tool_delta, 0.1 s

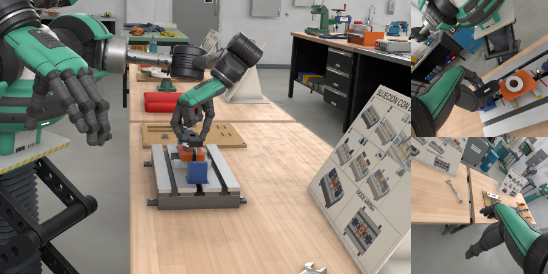R -183 180 656, 0 100 1, 93 0 -36, 96, tips 15 -12 123, 21 106 124, 4 106 125, -13 107 122, -28 104 102. L -17 304 1083, 0 100 -2, 98 1 18, 24, tips 15 -26 124, 23 -65 126, 6 -66 125, -10 -43 56, -22 -42 51. Base. Camera 437, 1 27 96, 100 -4 0

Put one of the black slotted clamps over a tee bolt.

R500499499 L500500502500499500485t502472490i498517495m500513495r500500500l501501501 B500500500
